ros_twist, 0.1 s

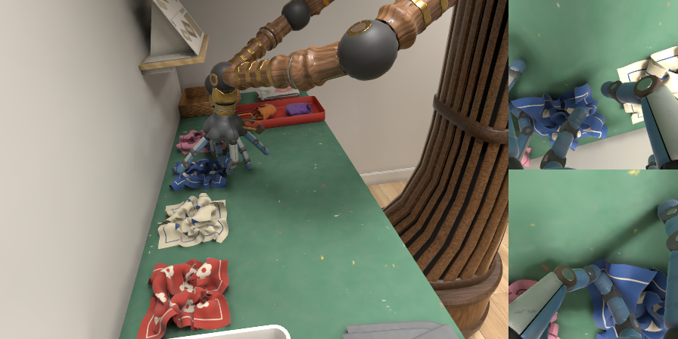R 791 -89 16, 0 0 -100, 77 64 0, 0, tips 0 0 176, 116 0 177, 0 14 175, -119 0 176. L 788 115 98, 14 0 -99, -38 92 -5, 38, tips 0 28 179, 146 0 157, 0 -29 179, -146 0 158. Base. Camera 705 1048 644, -1 -85 -52, -99 7 -10

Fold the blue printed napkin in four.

right_twist: {linear: {x: 0.006, y: 0.004, z: 0.021}, angular: {x: 0.00, y: 0.00, z: 0.00}}
right_gripper: {position: 0.000}
right_thumb: {thumb_x: 0.000, thumb_y: -0.024, thumb_z: 0.010}
right_index: {index_x: 0.014, index_y: 0.000, index_z: -0.012}
right_middle: {middle_x: 0.000, middle_y: 0.021, middle_z: 0.018}
right_ring: {ring_x: -0.007, ring_y: 0.000, ring_z: -0.009}
left_twist: {linear: {x: 0.000, y: 0.000, z: 0.000}, angular: {x: 0.00, y: 0.00, z: 0.00}}
left_gripper: {position: 0.038}
left_thumb: {thumb_x: 0.000, thumb_y: 0.000, thumb_z: 0.000}
left_index: {index_x: 0.000, index_y: 0.000, index_z: 0.000}
left_middle: {middle_x: 0.000, middle_y: 0.000, middle_z: 0.000}
left_ring: {ring_x: 0.000, ring_y: 0.000, ring_z: 0.000}
cmd_vel: {linear: {x: 0.000, y: 0.000}, angular: {z: 0.00}}
